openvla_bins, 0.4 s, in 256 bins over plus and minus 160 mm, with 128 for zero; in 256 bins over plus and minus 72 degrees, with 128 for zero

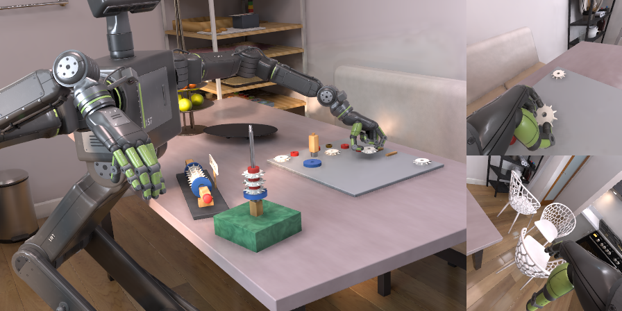R -171 48 1013, 8 95 30, 76 14 -64, 96, tips 15 -12 123, 21 106 124, 4 106 125, -13 107 122, -28 104 102. L 431 -13 1820, 10 99 -13, -99 10 -5, 20, tips 17 -22 106, 17 -70 108, 6 -44 66, -10 -41 59, -21 -40 54. Base. Camera 604, -8 -95 -30

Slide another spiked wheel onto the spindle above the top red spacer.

128 128 128 128 128 128 255 128 128 128 128 128 128 128 128 128 128 128 128 128 128 128 86 106 66 129 151 135 13 128 128 128 128 128 128 128 128 127 128 127 127 127 128 128 128 128 128
